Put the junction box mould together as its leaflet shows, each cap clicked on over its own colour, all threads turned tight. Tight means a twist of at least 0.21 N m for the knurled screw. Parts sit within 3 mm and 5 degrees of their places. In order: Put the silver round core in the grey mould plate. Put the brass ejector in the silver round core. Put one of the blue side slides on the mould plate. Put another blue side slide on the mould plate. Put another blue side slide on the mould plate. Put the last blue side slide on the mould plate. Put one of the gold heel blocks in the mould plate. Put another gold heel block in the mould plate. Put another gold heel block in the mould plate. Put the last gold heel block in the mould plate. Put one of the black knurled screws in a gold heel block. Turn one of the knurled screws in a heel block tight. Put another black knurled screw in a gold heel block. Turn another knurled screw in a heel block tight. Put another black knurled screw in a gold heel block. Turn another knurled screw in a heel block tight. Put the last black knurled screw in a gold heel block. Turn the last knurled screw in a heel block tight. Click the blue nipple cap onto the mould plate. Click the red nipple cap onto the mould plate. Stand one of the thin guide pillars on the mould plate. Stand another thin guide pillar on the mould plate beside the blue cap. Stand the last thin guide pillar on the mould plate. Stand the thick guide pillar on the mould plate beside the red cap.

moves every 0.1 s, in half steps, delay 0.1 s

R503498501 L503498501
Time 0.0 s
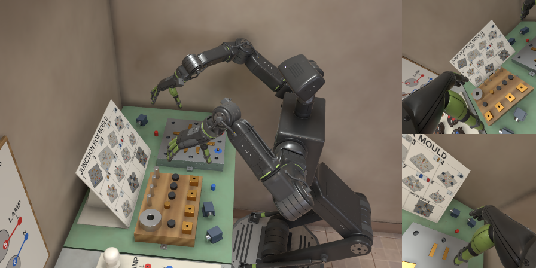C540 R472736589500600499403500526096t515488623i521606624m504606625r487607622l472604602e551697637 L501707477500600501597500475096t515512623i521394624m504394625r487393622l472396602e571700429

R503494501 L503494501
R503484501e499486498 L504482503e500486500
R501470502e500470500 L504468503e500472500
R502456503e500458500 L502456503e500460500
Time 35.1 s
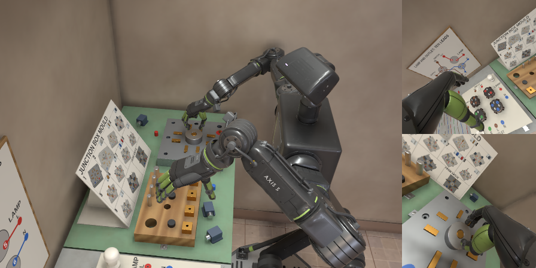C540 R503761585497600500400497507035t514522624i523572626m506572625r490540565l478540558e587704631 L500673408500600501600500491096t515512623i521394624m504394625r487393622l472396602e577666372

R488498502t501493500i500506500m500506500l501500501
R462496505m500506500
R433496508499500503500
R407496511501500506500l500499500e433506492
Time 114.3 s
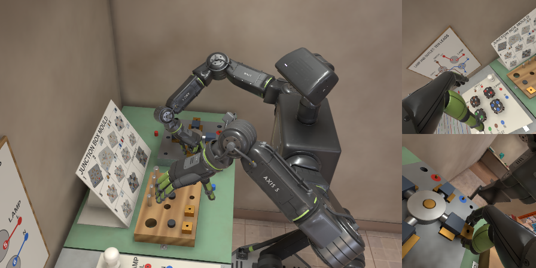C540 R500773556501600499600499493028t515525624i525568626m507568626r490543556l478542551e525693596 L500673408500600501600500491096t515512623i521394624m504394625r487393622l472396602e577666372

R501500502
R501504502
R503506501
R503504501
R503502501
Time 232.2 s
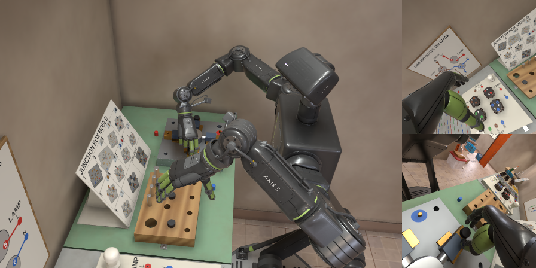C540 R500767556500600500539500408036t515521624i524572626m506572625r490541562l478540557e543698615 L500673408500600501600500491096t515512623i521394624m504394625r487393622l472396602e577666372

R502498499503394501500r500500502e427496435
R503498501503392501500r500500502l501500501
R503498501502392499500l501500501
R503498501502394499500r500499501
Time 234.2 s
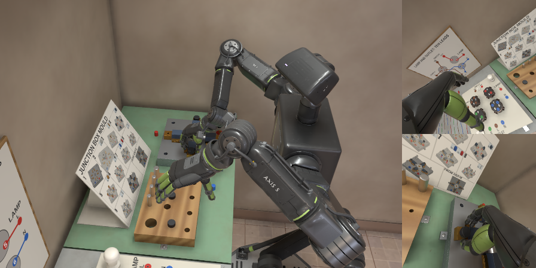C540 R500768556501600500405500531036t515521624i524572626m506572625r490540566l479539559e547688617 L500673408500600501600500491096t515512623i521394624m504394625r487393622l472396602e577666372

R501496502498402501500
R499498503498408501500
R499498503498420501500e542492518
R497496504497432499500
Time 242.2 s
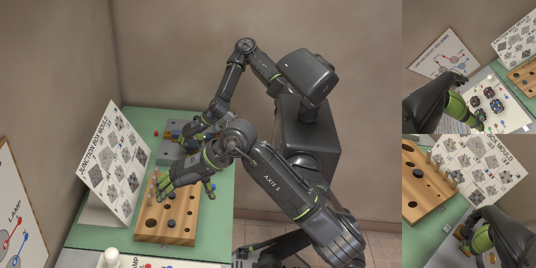C540 R500768556500600501403500474035t515522624i524572625m507572625r490540566l479539560e558689623 L500673408500600501600500491096t515512623i521394624m504394625r487393622l472396602e577666372

R498496501497426499500e525486509
R497496502497446499500
R497498502498474501500
hold
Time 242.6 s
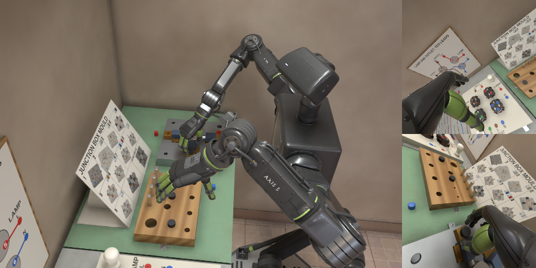C540 R500768556500600500421500438035t515522624i524572625m507572625r490540566l479539560e561686624 L500673408500600501600500491096t515512623i521394624m504394625r487393622l472396602e577666372

R501498502
R501498502500500500500
hold
hold
hold
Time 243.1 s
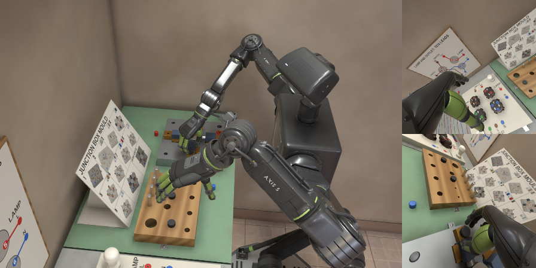C540 R500768556500600500421500438035t515522624i524572625m507572625r490540566l479539560e561686624 L500673408500600501600500491096t515512623i521394624m504394625r487393622l472396602e577666372

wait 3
Rt500509500i500496500m500495500
R500498500500502500500e501512502
R502498499500504500500t500503500i500496500m500495500e506516506
R503500501500508500500t500498500i500496500m500495500e505518504
R502500499500516500500i500496500e507522508
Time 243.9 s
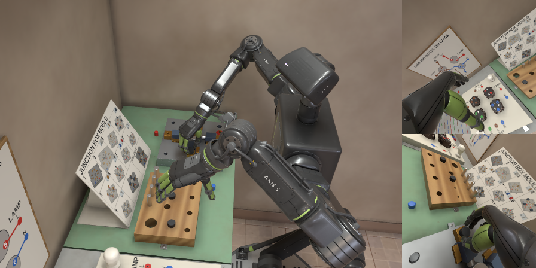C540 R500768556500600500420500440025t515527624i524567625m507566625r490540566l479539560e562689625 L500673408500600501600500491096t515512623i521394624m504394625r487393622l472396602e577666372

R502500499500526500500t501500500i500501500m499500500
R503500501500544500500t501513498i499496499m499495498r500500498l500500499e500538504
R503500501500564500500t502524493i498490497m499490495r500500497l501500497
R501498502500584500500t503523492m500489495e464540488
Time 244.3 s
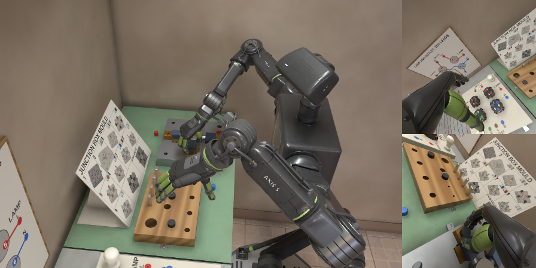C540 R500768556500600500407500463021t515529624i523565625m506565625r490540565l479539559e561696625 L500673408500600501600500491096t515512623i521394624m504394625r487393622l472396602e577666372

R500498500501600502500t503524491i498488496m500487495r500500497l501501497
R500498500499608503500t503526490i498486495m500486494r500500497e407514449
R498496501501610502500t503527489i498485495l500500498e395500431
R498496501500610500500t503526489i498486495r500500497l500500498
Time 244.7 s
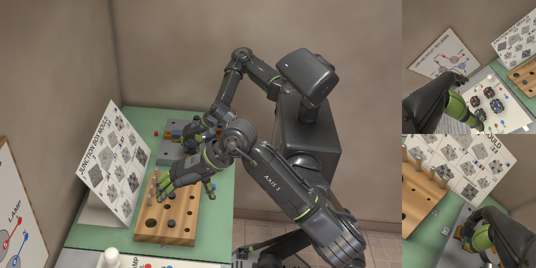C540 R500768556499600499406500535020t515530624i523565625m506564625r490540561l479540555e544700616 L500673408500600501600500491096t515512623i521394624m504394625r487393622l472396602e577666372

R500496500502608499500t503525490i498488496m499488495l500500498e413500423 Le500500500
R501496502502608499500t503524491i499489496m499489495r500501497l500501498e422468418
R501496502502608499500t503522492l500501498e434440420
R502496503502610499500i499490497m500490496r500501498l500501498e450432423
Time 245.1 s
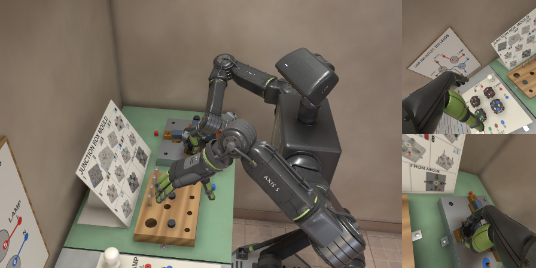C540 R499768555499600499459500591020t515529624i524564625m505564624r490541558l478540553e527695600 L500673408500600501600500491096t515512623i521394624m504394625r487393622l472396602e577666372

R502494503500610500500t503522493r500501498e467450441
R502494503500610500500l500501499e479466454
R500494504500610500500
R502494503500610500500t503521493i498491497r500502499
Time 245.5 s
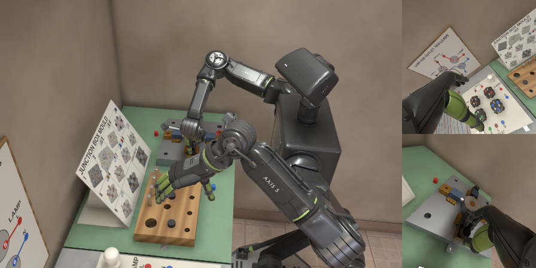C540 R499768555499600500538500593020t514529624i524564625m505564625r490542556l478542551e522689590 L500673408500600501600500491096t515512623i521394624m504394625r487393622l472396602e577666372

R502494503498610501500m500490496
R502494503498610501500t503520493m500491496e509514520
R503494501497608499500
R503494501497608499500
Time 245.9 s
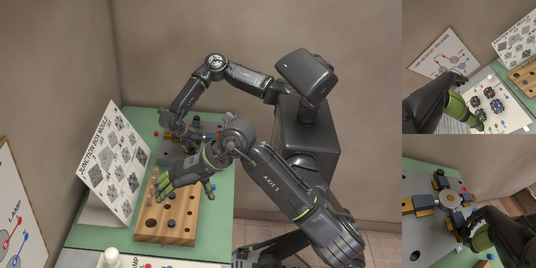C540 R499768556499600501589500545020t515529624i524564625m506564625r490543556l478542551e523692592 L499673408500600501600500491096t515512623i521394624m504394625r487393622l472396602e577666372

R503494501498608501500
R503494501498610501500
R503494501497610502500
R503494501497608502500
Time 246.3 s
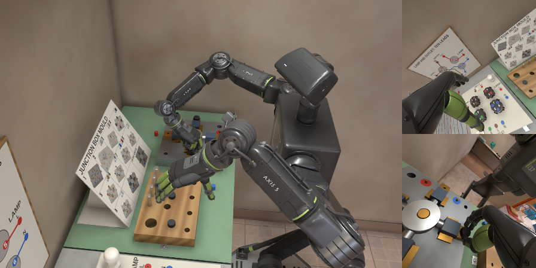C540 R499768556500600501591500458020t515529624i524565625m506564625r490543556l478542551e532696606 L500673408500600501600500491096t515512623i521394624m504394625r487393622l472396602e577666372

R503494501498608501500
R502494499498610501500
R502494499498608501500
R502494499497592502500
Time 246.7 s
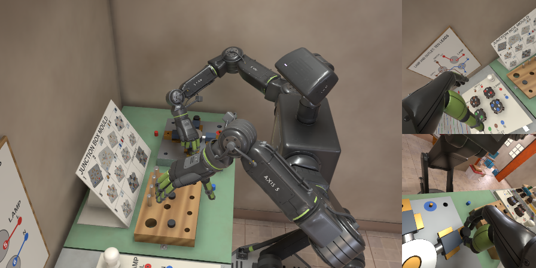C540 R499768556500600501533501405020t512530623i524564625m506564625r490543556l478542551e548695618 L500673408500600501600500491096t515512623i521394624m504394625r487393622l472396602e577666372

R502496499497570502500t506521493i498490497m500490496
R502496499498540501500
hold
R501496497498502501500
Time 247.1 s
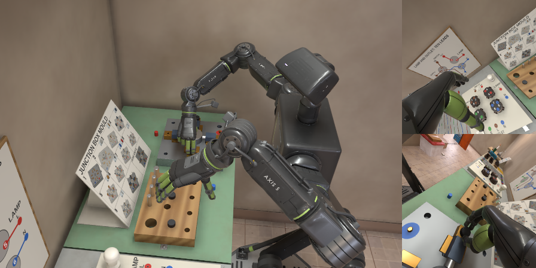C540 R499768556500600500491500400020t513530623i524565625m506564625r490543556l478542551e554695622 L500673408500600501600500491096t515512623i521394624m504394625r487393622l472396602e577666372

hold
Rt504516495i498492497m500493497
Rt501505499i499497499m500498499
Rt500499500i500501500m500501500
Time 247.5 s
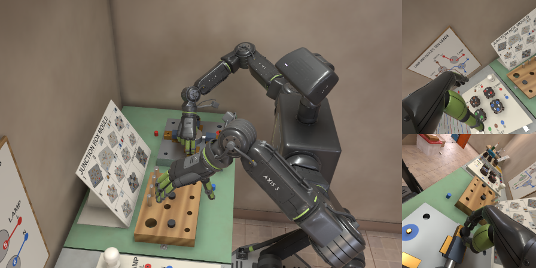C540 R499768556500600500490500400020t514529624i523565625m506564625r490543556l478542551e555695622 L500673408500600501600500491096t515512623i521394624m504394625r487393622l472396602e577666372

R502496499500496500500t500497500i500503500m500503500
R502496499500490500500t500496500i500505500m500505500
R502498499500482500500t500495500i500506500m500506500r500498504l501498504
R503498501498470501500t501496500i500503500l500499503
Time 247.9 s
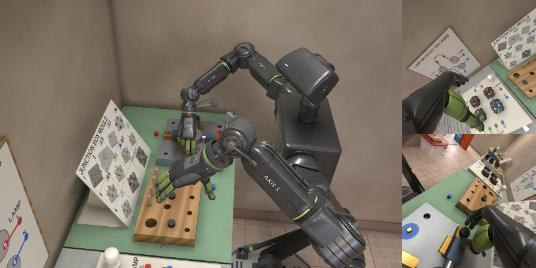C540 R499767556500600500495500400029t514525624i524569625m506568625r490543556l478542551e554695622 L500673408500600501600500491096t515512623i521394624m504394625r487393622l472396602e577666372

R501500502500450500500r500498507l500498505
R501498502501432502500m501501500r500499504l500500503e450498468
R502498499500414500500r500500504l500500503
R500498500500400500500i500501500r500500502
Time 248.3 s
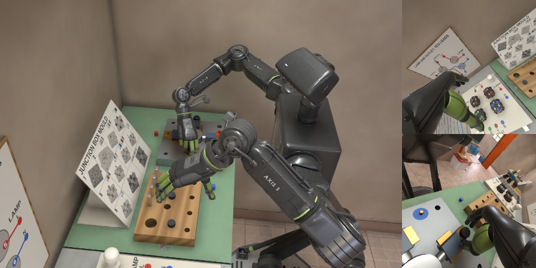C540 R499768556499600500544500410034t515522624i524571625m506571625r490541563l478540557e543695615 L500673408500600501600500491096t515512623i521394624m504394625r487393622l472396602e577666372

R502500499502394499500r500500502l500500502
R503498501503392501500r500500502
R503498501501392502500r500499502l501499502
R503498501502392499500e452490440
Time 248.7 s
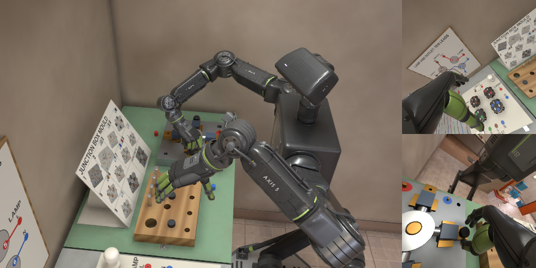C540 R499768556499600499595501469035t515522624i524572625m507572625r490540566l478540559e530696603 L500673408500600501600500491096t515512623i521394624m504394625r487393622l472396602e577666372

R503498501502392499500
R502498503503392501500
R502500503503394501500
R502500503503394501500e487476473
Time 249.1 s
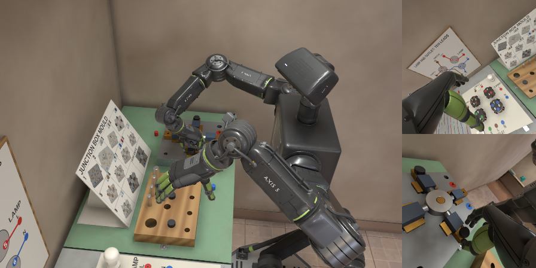C540 R500768556500600499593500538035t515522624i524572625m507572625r490540566l479539560e524694595 L500673408500600501600500491096t515512623i521394624m504394625r487393622l472396602e577666372

R502500503501392502500
R501498502500392500500
R501498502502394499500
R502498503502394499500
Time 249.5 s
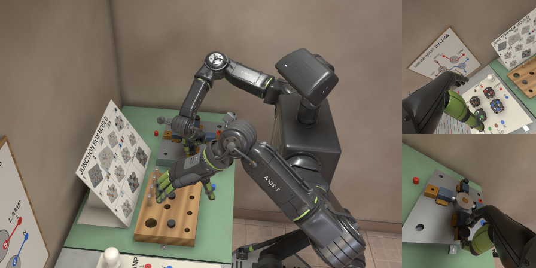C540 R499768556500600500528500596035t515522624i524572625m507572625r490540566l479539560e523689591 L500673408500600501600500491096t515512623i521394624m504394625r487393622l472396602e577666372

R504498503500394500500e519470521
R504498503500394500500
R501500502500394500500
R501500502500394500500e549494562
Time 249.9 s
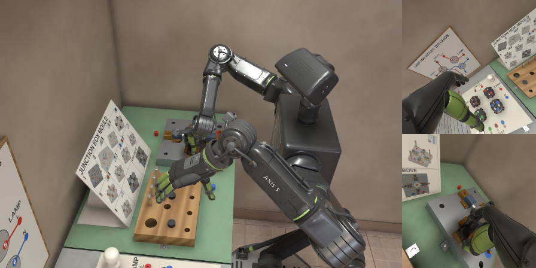C540 R499768556500600500450500587035t515522624i524572625m507572625r490540566l479539560e529684598 L500673408500600501600500491096t515512623i521394624m504394625r487393622l472396602e577666372

R503498501500394500500e566512580
R503498501498394501500e588532595
R502500503498394501500e605546593
R502498503500394500500
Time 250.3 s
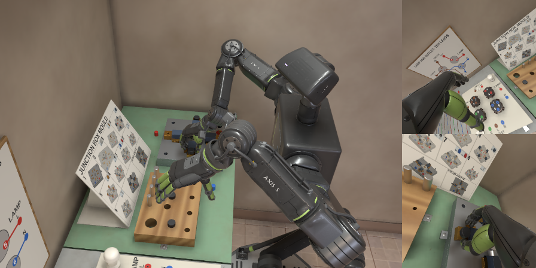C540 R499768555500600500403500525035t515522624i524572625m507572625r490540566l479539560e546689616 L500673408500600501600500491096t515512623i521394624m504394625r487393622l472396602e577666372

R502498503500400500500
R499498503498408501500
R499498503497418499500
R498498501497428499500e523484508
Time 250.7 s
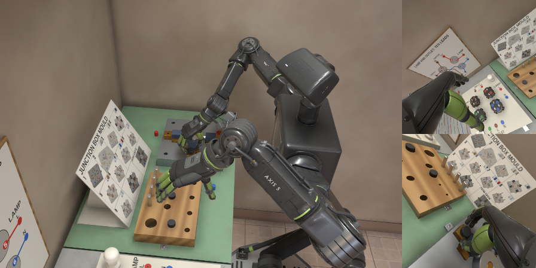C540 R500768556500600501410501457035t515522624i524572625m507572625r490540566l479539560e560688624 L500673408500600501600500491096t515512623i521394624m504394625r487393622l472396602e577666372

R497496502497450502500
hold
hold
R501498502500500500500
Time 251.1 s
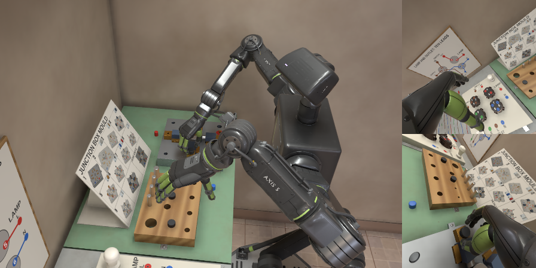C540 R500768556499600500421499438035t515522624i524572625m507572625r490540566l479539560e562687625 L500673408500600501600500491096t515512623i521394624m504394625r487393622l472396602e577666372

hold
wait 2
Rt500509500i500491500m500496500
R500500500500502500500e502510503
R500500500500504500500t500503500i500496500m500496500e502516503
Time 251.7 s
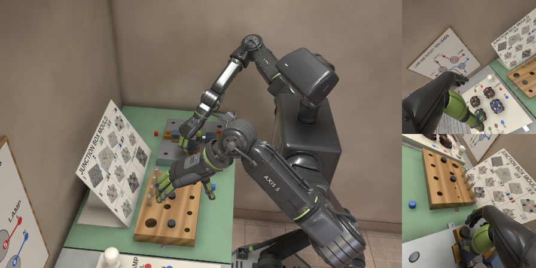C540 R499768556499600500422500438032t515524624i524570625m507571625r490540566l479539560e562687624 L500673408500600501600500491096t515512623i521394624m504394625r487393622l472396602e577666372

R503498501500508500500t500497500i500501500m500496500e505516504
R503498501500516500500m500496500e505520504
R503500501500526500500t501505499i500498499m500499499
R503500501500544500500t502518495i499491498m499494497r500500498l500500498
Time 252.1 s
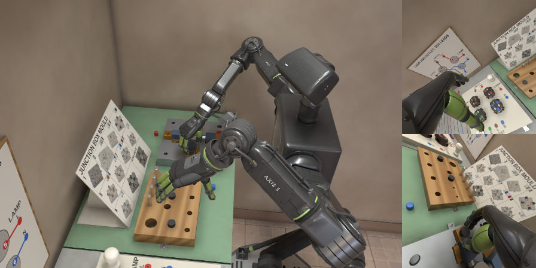C540 R499768556500600500416500446026t515525624i524567625m507565625r490540566l479539560e562691626 L500673408500600501600500491096t515512623i521394624m504394625r487393622l472396602e577666372

R503500501500564500500t503528490i498486496m499489495r500500497l501500497e481526495
R500500500500586500500m499488495r500500497e457536485
R500500500500600500500t504525490i498486495m500488495r500500497l501501497
R500500500498608501500t504526490i498485495m500487495r500500497
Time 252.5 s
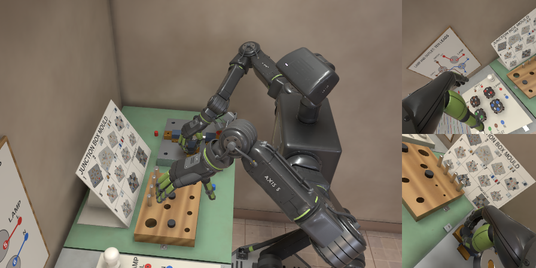C540 R500768556500600500401500486019t515531623i524565625m506565624r491540564l479539557e558696624 L500673408500600501600500491096t515512623i521394624m504394625r487393622l472396602e577666372

R500500500500610500500t503523492m500488496r500500497l500500498e397506432
R503504501502608499500t503518494i498492498m499491497r500500497l500500498
R503504501502608499500e411508419
R503504501501608497500t504517494r499501497l500501498e423480420
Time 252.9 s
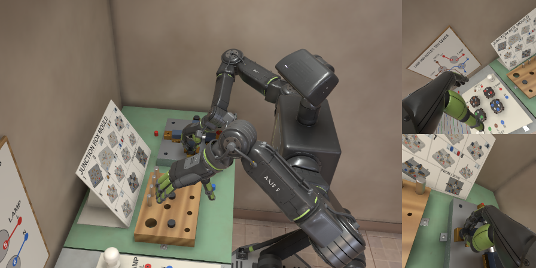C540 R499767556499600499427499568010t513536622i523560624m506563624r491540560l479540554e535699608 L500673408500600501600500491096t515512623i521394624m504394625r487393622l472396602e577666372

R504504503501608497500t504512496i499495499m500493498l500501498e434450415
R504504503501610497500t503508497i500497499m500495498e449440421
R504504503499610498500t503505499i500499500m500497499r500501499l500501499e465454437
R503504501497610499500t503502499i500501500m500498499l500501499e478484462
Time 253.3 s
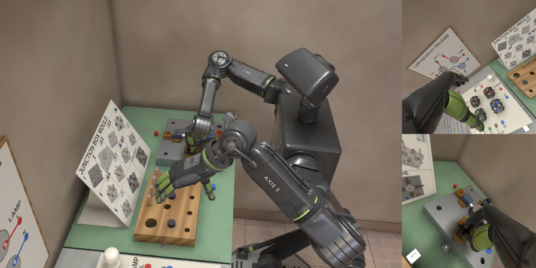C540 R499767556499600500489500599010t513536622i523559624m506563624r490540557l479541552e525691596 L500673408500600501600500491096t515512623i521394624m504394625r487393622l472396602e577666372

R503504501497610499500t502501500m500499499r500501499
R503504501497610499500t502500500r500501499
R503502501497610499500t502504499i500499500m500497499r500502499e501518506
R501502502497610499500t503508497i499497499m500495498
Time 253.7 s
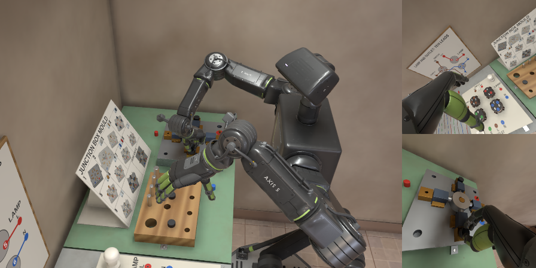C540 R499767556499600501571500570011t514535622i523560624m506563624r490542556l478542551e523692592 L500673408500600501600500491096t515512623i521394624m504394625r487393622l472396602e577666372

R500502500497608499500t503510497i499496499m500494498
R500502500498608501500
R500502500497610502500
R500502500497612502500t503509497m500495498
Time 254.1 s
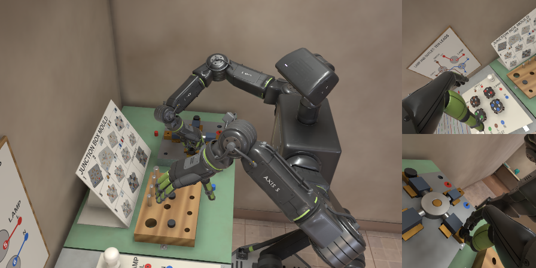C540 R500767556500600502600500498011t514535622i523560624m506563624r490543556l478542551e527695599 L500673408500600501600500491096t515512623i521394624m504394625r487393622l472396602e577666372

R500502500497610502500t502508497i500497499
R500502500497610502500t502507498i500498500m500496499
R500502500497610502500
R501502502497610502500t502506498m500497499
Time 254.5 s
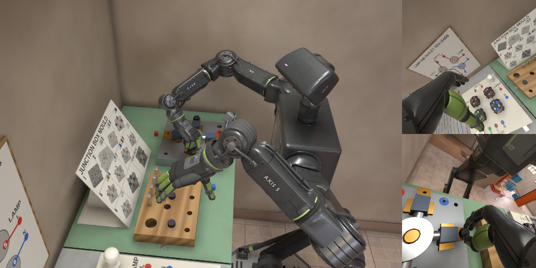C540 R500767556500600501568501426011t514535623i523559624m506562624r490543556l478542551e539697613 L500673408500600501600500491096t515512623i521394624m504394625r487393622l472396602e577666372

R501504502498608501500i499499500
R499504503498594501500t502504499i499500500m500498499
R501504502497572502500i500501500m500499499
R501502502497542502500
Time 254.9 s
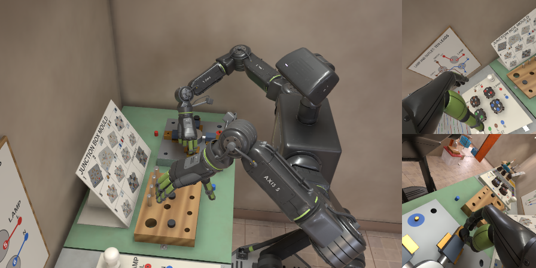C540 R500767556500600501502501400011t513534623i523559624m506562624r490543556l478542551e553696622 L500673408500600501600500491096t515512623i521394624m504394625r487393622l472396602e577666372

R501502502498516501500m500498499
Rt503506498i500499500m500497499
R500502500t503507498
hold
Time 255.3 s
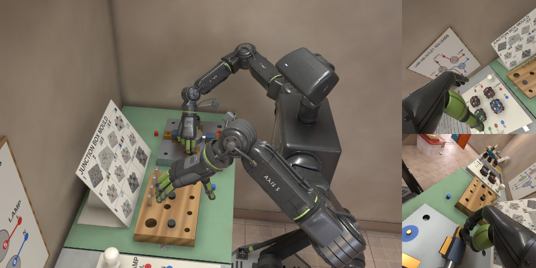C540 R500767556500600500490500400011t513535622i523559624m507563624r490543556l478542551e555696623 L500673408500600501600500491096t515512623i521394624m504394625r487393622l472396602e577666372

Rt503502499i500502500m499499499r500499502l500499501
R501504502500498500500t502494501i500508501m500505500r500499504l501499503
R501504502500496500500t502488502i500512502m500509501r500497507l501497506
R500502500500492500500t502486503i501512502r500498507l501498507
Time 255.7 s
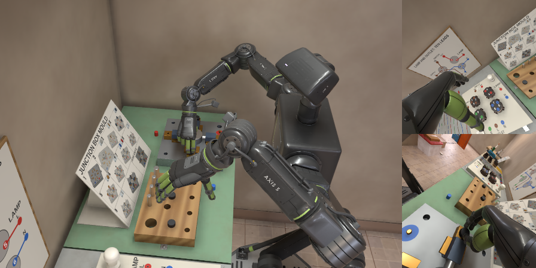C540 R500767556500600500492500400018t514534622i523566625m506567624r490541560l479540554e555696623 L500673408500600501600500491096t515512623i521394624m504394625r487393622l472396602e577666372

R501502502498482501500t502484503
R500504504498470501500t502485502i500502500
R499500503499452503500t500495500r500500502
R500498500501432502500t499500500e447500468
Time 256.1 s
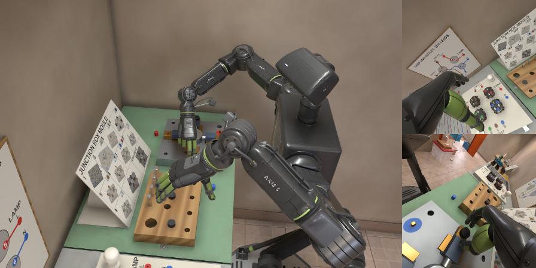C540 R500768556500600500509500400038t516518625i524572626m506572625r490540565l479539559e552697621 L500673408500600501600500491096t515512623i521394624m504394625r487393622l472396602e577666372

R499498498500414500500t499503500
R499498498500400500500t499503500
R502498499500394500500
R502496499502394499500e432494433
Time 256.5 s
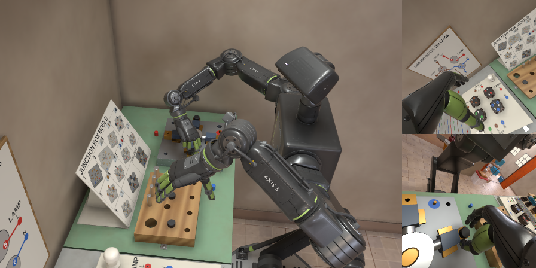C540 R499768556499600500576500435036t515521625i523572626m506572625r490540566l479539559e536698610 L499673408500600501600500491096t515512623i521394624m504394625r487393622l472396602e577666371

R503498501503394501500
R501498502503392501500
R501496502500392500500
R501498502500392500500e470484455
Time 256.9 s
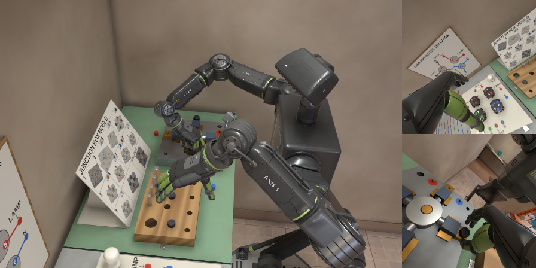C540 R499768556500600500600500499036t515521625i523572626m506572625r490540566l479539559e528697600 L500673408500600501600500491096t515512623i521394624m504394625r487393622l472396602e577666372

R501500502503394501500
R501498502503394501500e483456461
R502498503501394502500
R503498505501394502500
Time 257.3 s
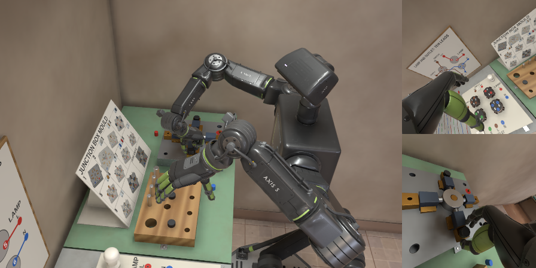C540 R499768556499600500563501577036t515521625i523572625m506572625r490540566l479539559e522689590 L500673408500600501600500491096t515512623i521394624m504394625r487393622l472396602e577666372

R504498503502394499500
R502498503502394499500e509474509
R501500502500394500500
R501500502500394500500
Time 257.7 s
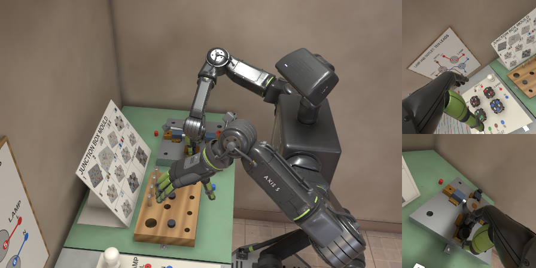C540 R499768556500600500488500599036t515521625i523572625m506572625r490540566l479539559e525684593 L500673408500600501600500491096t515512623i521394624m504394625r487393622l472396602e577666372

R504500503500394500500
R504498503500392500500e552498567
R503498501500392500500e569522585
R503500501500394500500e586544596
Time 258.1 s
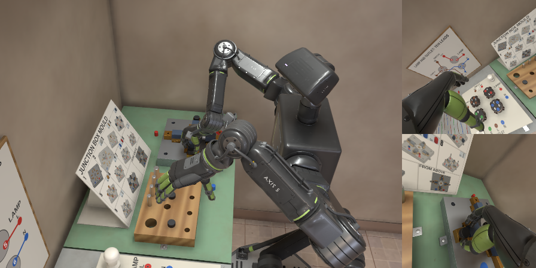C540 R499768556500600500420500560036t515521625i523572625m506572625r490540566l479539559e535684606 L500673408500600501600500491096t515512623i521394624m504394625r487393622l472396602e577666372

R501500502500394500500e604554595
R499498503498394501500
R501498502498400501500
R501496502498408501500
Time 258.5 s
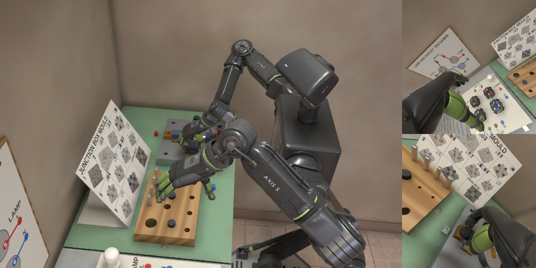C540 R500768556500600501400500496036t515521625i523572625m506572625r490540566l479539559e551691620 L500673408500600501600500491096t515512623i521394624m504394625r487393622l472396602e577666372

R499498503497418499500
R497498504497428499500e526492510
R497498502498450501500
R497498502498478501500
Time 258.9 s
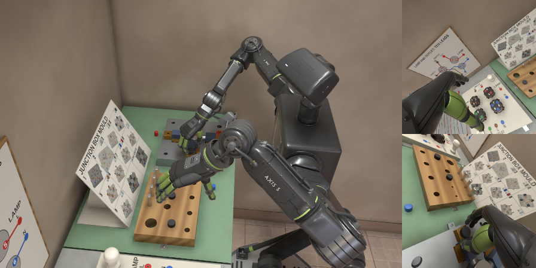C540 R500768556500600500419500442036t515521625i523572625m506572625r490540566l479539559e562689625 L500673408500600501600500491096t515512623i521394624m504394625r487393622l472396602e577666372

hold
R501498502
Rt500502500i500499500m500499500
Rt500506500i500495500m500495500
